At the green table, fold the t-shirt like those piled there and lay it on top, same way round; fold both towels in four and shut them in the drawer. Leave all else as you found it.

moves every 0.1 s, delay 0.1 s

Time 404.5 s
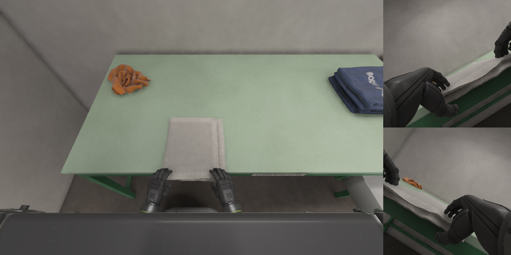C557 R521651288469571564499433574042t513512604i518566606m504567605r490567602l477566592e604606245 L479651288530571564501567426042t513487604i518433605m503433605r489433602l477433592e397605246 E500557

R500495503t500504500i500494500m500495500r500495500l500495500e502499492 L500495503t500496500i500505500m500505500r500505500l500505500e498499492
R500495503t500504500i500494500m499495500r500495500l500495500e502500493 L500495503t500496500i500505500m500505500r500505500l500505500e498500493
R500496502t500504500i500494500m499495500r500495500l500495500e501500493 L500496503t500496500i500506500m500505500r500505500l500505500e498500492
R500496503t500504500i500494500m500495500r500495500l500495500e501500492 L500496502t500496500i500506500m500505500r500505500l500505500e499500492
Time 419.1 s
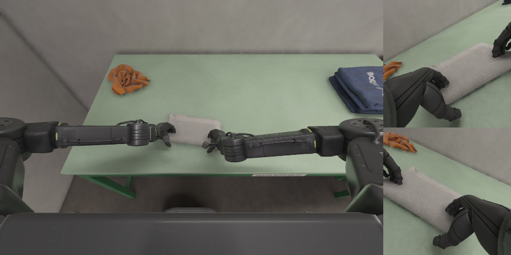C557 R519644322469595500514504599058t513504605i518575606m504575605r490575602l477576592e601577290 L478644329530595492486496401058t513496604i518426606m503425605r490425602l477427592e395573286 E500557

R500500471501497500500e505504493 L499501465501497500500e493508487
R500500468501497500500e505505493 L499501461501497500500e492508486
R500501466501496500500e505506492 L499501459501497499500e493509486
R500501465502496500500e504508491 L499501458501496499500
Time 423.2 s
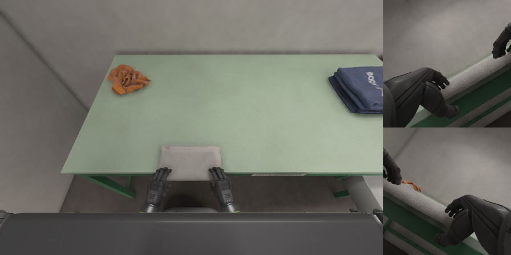C557 R520651289469567567499429571049t513509605i518571605m503570605r490571602l478568593e603607245 L478650288530567567501571429048t513490604i518430605m503430605r489429602l478430592e397606239 E500557

R500495504t500504500i500495500m500495500r500495500l500506498e502499493 L500495504t500496500i500505500m500505500r500505500l499505500e499499492
R500495503t500504500i500495500m500495500r500495500e502499493 L500495503t500496500i500505500m500505500r500505500l500506500e499499493
R500496503t500504500i500495500m500495500r500495500l500504500e501500492 L500496503t500496500i500505500m500505500r500505500l500506500e499499495
R500496503t500504500i500495500m500495500r500495500e501500492 L500496502t500496500i500505500m500505500r500505500l500506500
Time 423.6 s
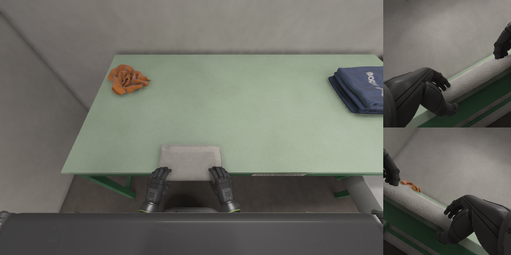C557 R520649290469567567499429571039t513513605i518565606m503564605r490565602l477574591e603607243 L478649289530567567501571429037t513485604i518436605m503435605r489435602l477434591e397606236 E500557

R500496502t500504500i500494500m500495500r500494500e501500492 L499496502t500496500i500505500m500505500r500505500l500506500
R500496502t500504500i500494500m500495500r500494500e501500492 L500497502t500496500i500505500m500505500r500505500l500505500
Rt500504500i500494500m500495500r500494500e500500492 L500497502t500496500i500505500m500505500r500505500l500505500
R500498501t500504500i500494500m500495500r500494500 L500497502t500496500i500505500m500506500r500505500l500505500
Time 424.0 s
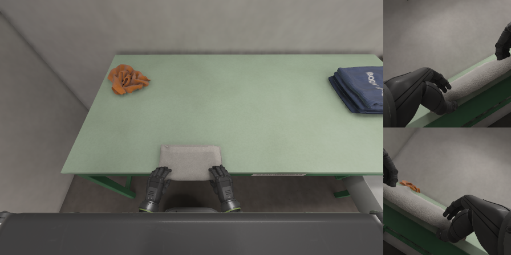C557 R520648291469567567499429571029t513517605i518558606m503559605r490559603l477575592e604607240 L478648290530567567501571429027t513481604i518442605m503441606r489441602l477441591e396605236 E500557

R500498501t500505500i500494500m500494500r500494500e500500492 Lt499496500i500505500m500506500r500505500l500505500
R500498501t500505500i500493500m500494500r500494499e500500491 L500498501t499495500i500505500m500506499r500505500l500505500
R500498501t500505500i500493500m500494500r500494499 Lt500495500i500505500m500507499r500505500l500504500
Rt499505499i500492499m500493499r500494500 Lt500495500i500505500m500506499r500506500l500504500
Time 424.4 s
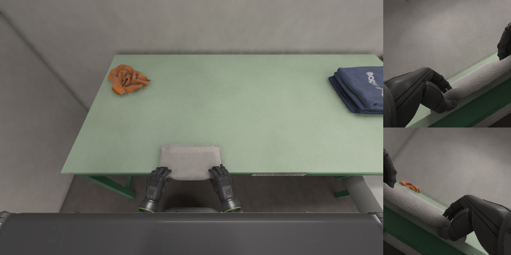C557 R520647291469567567499429571019t513521605i518552606m503554606r490552603l477575592e604607238 L478647291530567567501571429018t513478605i518448605m503447606r489445602l477447591e396605236 E500557

Rt499506500i500491499m500493499r500495500 L500499500t500494500i500505500m500506500r500506500l500505500
R500499500i500491499m500492499r500495500 L500499501t500493500i500506500m500506500r500507499
R500499500t500501500i499491498m500492499r500493499 L500499501i500507499m500507499r500507499l500505500
R500499501i499491497m500492498 Lt500497499i499508499m500508499r500507499l500505500
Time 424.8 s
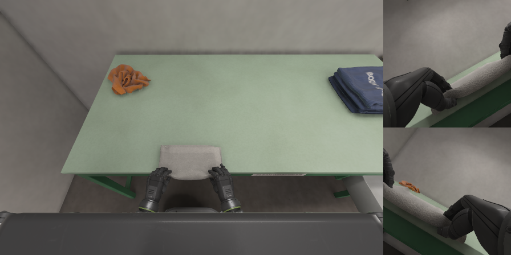C557 R520647292469567567499429571013t513522606i519547607m503549607r490547603l477575592e604607237 L478647291530567568501571429012t513476606i518452606m503451607r489450603l477453592e396605236 E500557

Ri499496499m500491498r500493499 L500499500i499509498m500508499r501507499l500505500
Rt500508498i499496499m500496498 Li499504499m501509498r501507499l500505500
Rt501524494i498489496m501493496 Lt501483496i499506498m501505497r501508499
Rt504537485i498482491m501489493l501499500 Lt503467489i499513495m501508495
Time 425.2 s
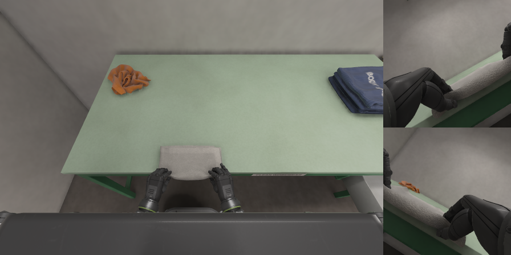C557 R520647292469567567499429571013t513519606i518543606m503545607r489541603l476575592e604607237 L478646291530567568501571429011t512480606i518457606m503456607r489456603l477458592e396605236 E500557

R501500500t506543478i498476487m502486492l501498500 Lt505455479i498520490m501511493
Rr502493496 L500501500t506454475i496523488m501512493r502509496
Rr502492496l500498500 Lt506455475m501513493
hold
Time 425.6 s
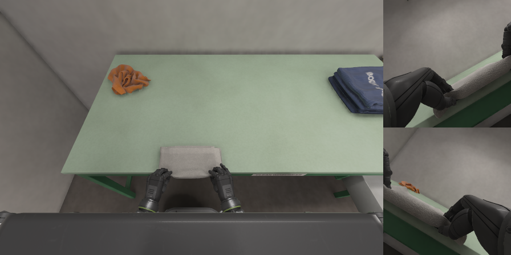C557 R520646292469567567499429570006t512525605i518544606m500545606r489542603l477573592e604607237 L478646291530567568501571429005t512474606i519456606m503457606r489457604l477460592e396605236 E500557

Rt506539478r502494497l500498500
Ri497474486m504486493 Li496525487
Rl500499500
Rl500498500
Rt505540478r500495497
Lt506456475
R500496501l500499500 L500496501
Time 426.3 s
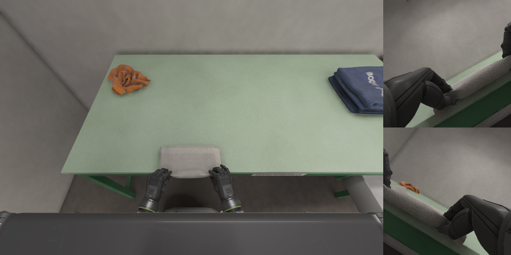C557 R520646292469567567499429570006t513526605i518544606m502545606r490540602l477569592e604607237 L478646291530567568501571429005t512474605i519456606m504458606r490458604l477460592e396605236 E500557

R500489503499500500500l500499500 L500489503499500500500
R500484504498500500500 L500483504498500500500
R500480505m502486492l500499500 L500479505r501507496
R500478505498500500500l500499500 L500478505498500500500
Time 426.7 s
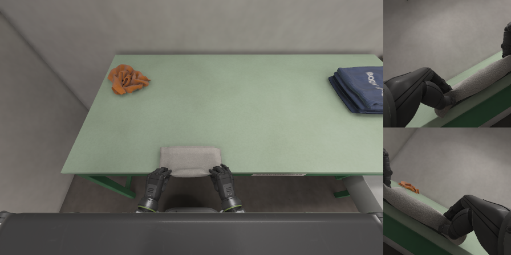C557 R520644292469568567499430571005t513526605i518544606m502544606r489539601l477568592e605606237 L478644292530568567501570429005t512473605i519456606m504457606r490461603l477460592e395604236 E500557

R500477504 L500478505
R500477504498500500500l500499500 L500478505498500500500
R500477504l500499500 L500478505
R500478505498500500500 L500477505498500500500
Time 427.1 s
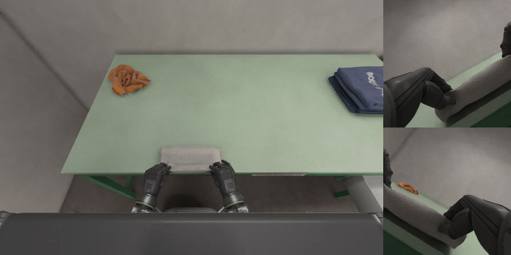C557 R520637294469569565499431573005t513526605i518544606m504544606r489538601l477567592e607604237 L478637293530569565501569427005t512473605i519456606m504457606r490463601l477460592e393602237 E500557

R500478505l500498500 L500478504
R500483503 L500483503
hold
Rl500498500
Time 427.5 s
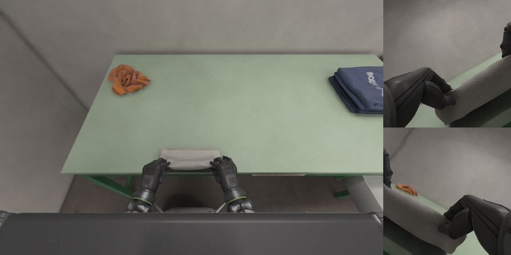C557 R520630295469571564499433574005t513526605i518544606m504543606r489538601l477565592e608603238 L478630295530571564501567426005t512473605i519456606m504457606r490463601l477460592e392601237 E500557

R500498500 L500498500
hold
Rl500498500
hold
Rl500498500 B498498500
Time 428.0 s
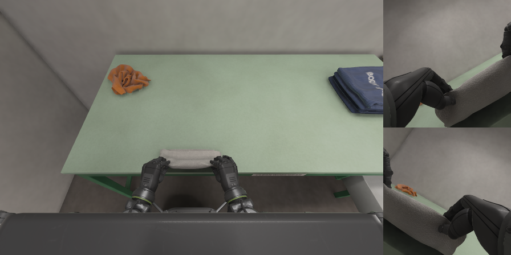C557 R520629296469570564499433574005t513526605i518544606m504543606r489538601l477563592e608603238 L478629295530570564501567426005t512473605i519456606m504457606r490463601l477460592e391600238 E500557

Rl500498500 B494493500
B489486500
Rl500498500 B484480500
Rl500498500 B479474500
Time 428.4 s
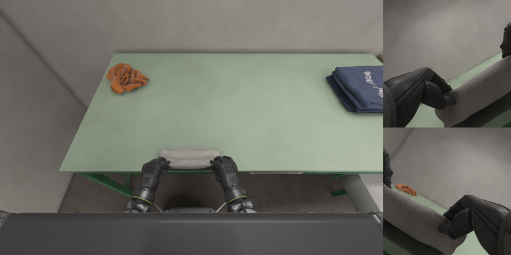C557 R520629295469571564499433574005t513526605i518544606m504543606r489538601l477560592e608603238 L479629295531570564501567426005t512473605i519456606m504457606r490463601l477460592e391600238 E500557

B475469500
Rl500498500 B471464500
Rl501498500 B467459500
Rl501498500 B464455500
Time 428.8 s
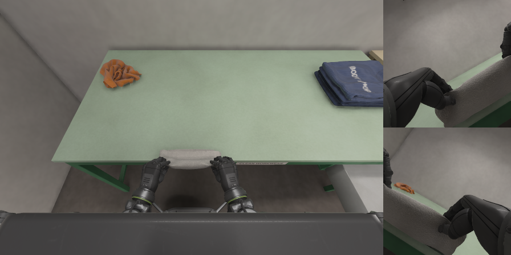C557 R520629295469571564499433574005t513526605i518544606m504543606r489538601l476558592e606603240 L478629295531570564501567426005t512473605i519456606m504457606r490463601l477460592e390600239 E500557

Rl500497500 B461452500
B458449500
B457446501
Rl501497499 B456445501
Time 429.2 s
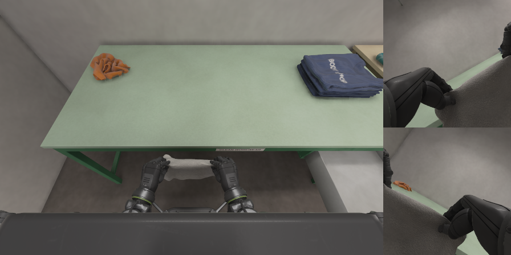C557 R520629295469571564499433574005t513526605i518544606m504543606r489538601l476556592e605603240 L478629295530570564501567426005t512473605i519456606m504457606r490463601l477460592e389600240 E500557

B455444500
B454444500
B455445500
B456446500
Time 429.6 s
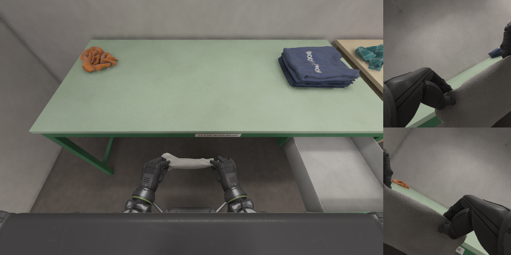C557 R520629296469570564499433574005t513526605i518544606m504543606r489538601l477554591e605603241 L478629295530570564501567426005t512473605i519456606m504457606r490463601l477460592e388600240 E500557

B458448500
B460450500
L499500500 B463454500
B466458500
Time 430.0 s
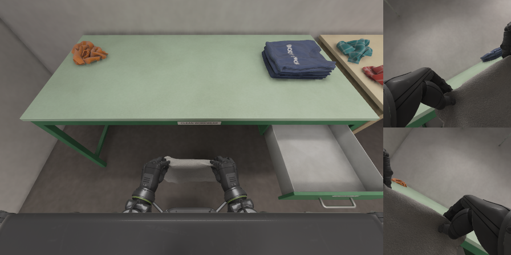C557 R520629296469570564499433574005t513526605i518544606m504543606r489538601l477553591e605603241 L478629295530570564501567426005t512473605i519456606m504457606r490463601l477460592e388600240 E500557

B469462501
B473466501
B478472500
B482478500
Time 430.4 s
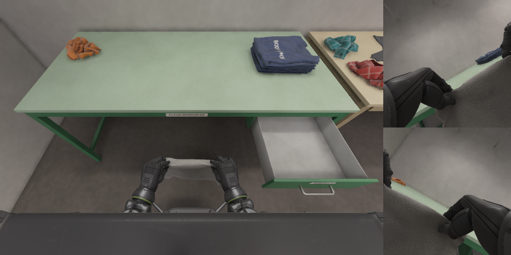C557 R520629296469570564499433574005t513526605i518544606m504543606r489538601l477553591e606603240 L478629295530570564501567426005t512473605i519456606m504457606r490463601l477460592e389600239 E500557

B487484500
B492490500
B496495500
B499495500
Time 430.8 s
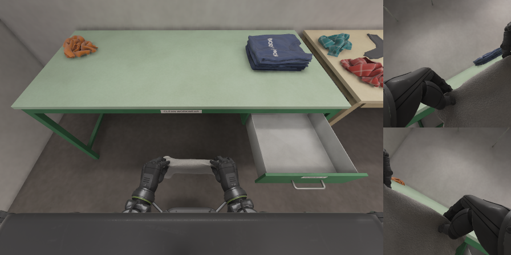C557 R519629296469570564499433574005t513526605i518544606m504543606r489538601l477553591e607603239 L478629295530570564501567426005t512473605i519456606m504457606r490463601l477460592e390600238 E500557

B500490500
B500482500
B500474500
R504500499500500501500 B500466500
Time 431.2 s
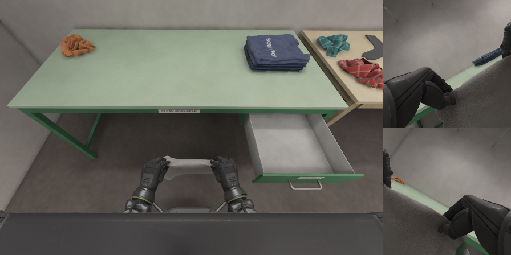C557 R520629296469571564499433574005t513526605i518544606m504543606r489538601l477553591e608603238 L479629295531570564501567426005t512473605i519456606m504457606r490463601l477460592e391600237 E500557

B500459500
B500453500
B500448500
B500443499
